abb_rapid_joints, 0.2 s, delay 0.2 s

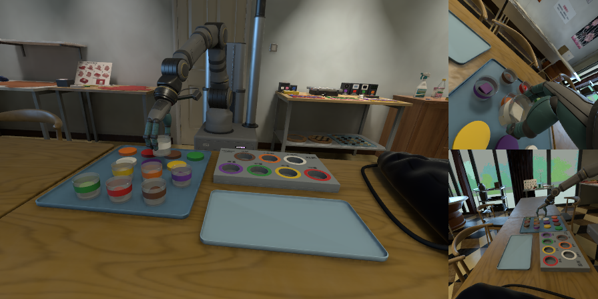R joints 9 14 -7 106 3 23 -2, 536 -112 99, 0 -1 -100, 97 -25 1, 45, tips 13 10 104, 20 69 106, 6 67 106. Torso joints 396. Base. Camera 1076 102 299, -93 -6 -36, -9 100 4
MoveAbsJ [8.7,14.2,-6.6,106.0,3.1,22.6,-2.4], vmax, fine, tool0;
g_MoveTo 45.1;
Set_thumb [12.9,10.5,104.5];
Set_index [19.9,69.2,105.6];
Set_middle [5.5,67.0,105.7];
Set_torso [396.0];
Set_base [0.0,0.0,0.0];

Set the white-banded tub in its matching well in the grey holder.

MoveAbsJ [-6.1,4.6,-5.7,118.0,-11.4,21.2,16.5], vmax, fine, tool0;
g_MoveTo 30.1;
Set_thumb [12.9,21.7,103.3];
Set_index [19.5,67.4,104.7];
Set_middle [5.4,58.9,103.2];
Set_base [0.0,0.1,0.0];
